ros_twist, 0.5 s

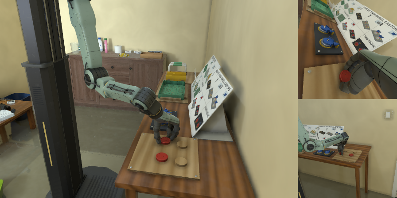R 504 -184 829, 0 0 -100, 76 64 0, 46, tips 20 22 149, 31 85 150, 8 89 150, -14 48 80. Base. Camera 515 -1022 1363, -10 92 -38, 99 11 1

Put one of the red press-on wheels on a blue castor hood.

twist: {linear: {x: 0.000, y: 0.003, z: 0.059}, angular: {x: 0.00, y: 0.00, z: 0.00}}
gripper: {position: 0.028}
thumb: {thumb_x: 0.002, thumb_y: 0.030, thumb_z: -0.005}
index: {index_x: -0.002, index_y: -0.008, index_z: -0.002}
middle: {middle_x: 0.000, middle_y: -0.016, middle_z: -0.003}
ring: {ring_x: 0.000, ring_y: 0.001, ring_z: -0.012}
cmd_vel: {linear: {x: 0.000, y: 0.000}, angular: {z: 0.000}}
